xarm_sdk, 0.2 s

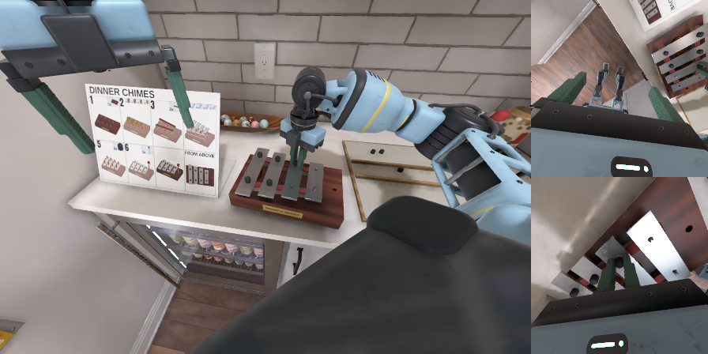R 471 -331 96, 0 0 -100, -97 -25 0, 15. L 432 -6 319, 0 0 -100, 0 -100 0, 110. Base. Camera 166 -41 439, 61 -36 -71, -51 -86 0
right.set_servo_cartesian([471.2, -331.5, 96.2, -179.9, 0.0, -75.7])
right.set_gripper_position(117)
left.set_servo_cartesian([432.3, -5.5, 319.0, 179.9, -0.1, 0.1])
left.set_gripper_position(850)
base.move(0.0, 0.0, 0.0)

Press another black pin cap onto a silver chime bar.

right.set_servo_cartesian([471.2, -331.5, 96.2, -179.9, 0.1, -75.9])
right.set_gripper_position(63)
left.set_servo_cartesian([432.4, -5.5, 318.4, 179.9, 0.0, 0.1])
base.move(0.2, 0.1, 0.0)
